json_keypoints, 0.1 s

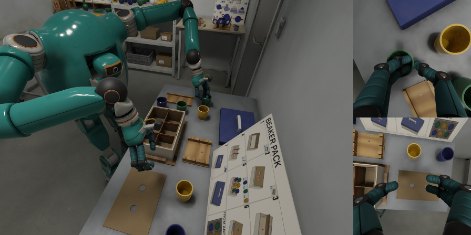R 560 -217 184, 37 9 -93, 47 -88 10, 53, tips 0 -36 133, 12 35 134, -12 35 134. L 484 323 62, 38 3 -92, -15 -98 -10, 2, tips 0 10 145, 12 -9 146, -12 -10 146. Base. Camera 792 -452 645, -39 63 -67, 83 55 3
{"right": {"points": [515.7, -227.2, 295.1, 542.9, -184.4, 180.3, 577.0, -248.7, 187.7], "thumb": [0.0, -35.7, 132.7], "index": [11.5, 34.6, 134.2], "middle": [-11.5, 34.6, 134.5]}, "left": {"points": [437.7, 319.0, 172.9, 481.9, 312.1, 61.0, 485.2, 334.2, 63.2], "thumb": [0.0, 10.0, 144.9], "index": [11.5, -9.4, 146.3], "middle": [-11.5, -9.7, 146.2]}, "base": [0.0, 0.0, 0.000]}

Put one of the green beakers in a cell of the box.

{"right": {"points": [515.6, -227.3, 295.2, 543.0, -184.6, 180.5, 576.9, -248.7, 187.9], "thumb": [0.0, -36.2, 132.1], "index": [11.5, 34.2, 133.8]}, "left": {"points": [436.2, 315.3, 194.9, 480.7, 309.5, 83.2, 483.7, 329.2, 85.1], "thumb": [0.0, 1.5, 141.4], "index": [11.5, -2.6, 143.9], "middle": [-11.5, -3.9, 144.2]}}
